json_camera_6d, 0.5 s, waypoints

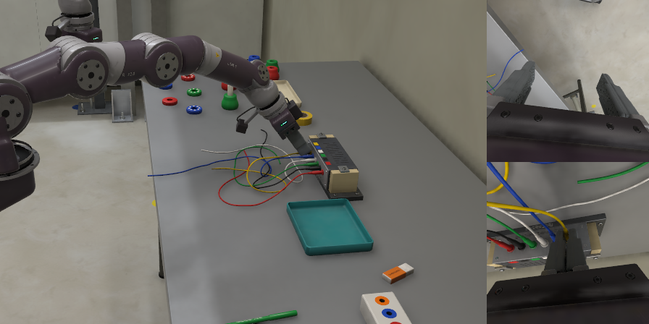R 141 -33 1547, 55 69 46, -17 -45 88, 6. L -352 -174 1435, -4 89 46, -86 -26 44, 94. Camera 727, 3 -89 -46
{"right": {"position": [0.141, -0.033, 1.547], "rotation": [-0.816, 0.565, 0.126, -0.174, -0.448, 0.877], "gripper": 0.006}, "left": {"position": [-0.352, -0.174, 1.435], "rotation": [-0.507, 0.378, -0.775, -0.861, -0.260, 0.437], "gripper": 0.094}}

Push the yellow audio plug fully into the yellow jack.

{"right": {"position": [0.140, -0.033, 1.547], "rotation": [-0.814, 0.566, 0.127, -0.175, -0.448, 0.877], "gripper": 0.016}, "left": {"position": [-0.351, -0.174, 1.435], "rotation": [-0.507, 0.379, -0.774, -0.861, -0.259, 0.437], "gripper": 0.094}}
